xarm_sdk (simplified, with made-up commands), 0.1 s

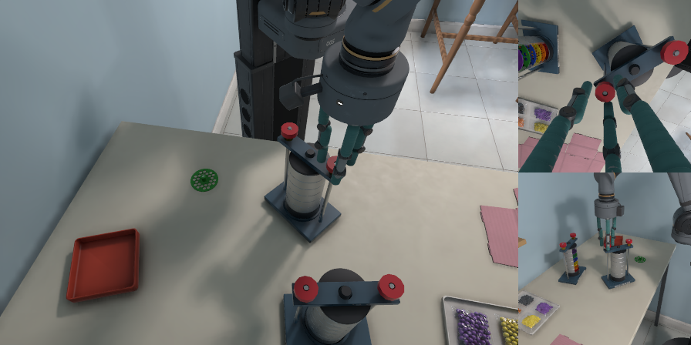R 454 -261 225, 0 0 -100, -94 -33 0, 41. Base. Camera 668 -539 657, -50 30 -81, 54 84 -2
arm.set_servo_cartesian([454.3, -260.6, 225.5, 180.0, -0.2, -70.9])
arm.set_gripper_position(273)
base.move(0.0, 0.0, 0.0)

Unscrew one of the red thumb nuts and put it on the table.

arm.set_servo_cartesian([453.5, -260.5, 225.5, 179.9, -0.2, -97.8])
base.move(0.1, 0.1, 0.0)
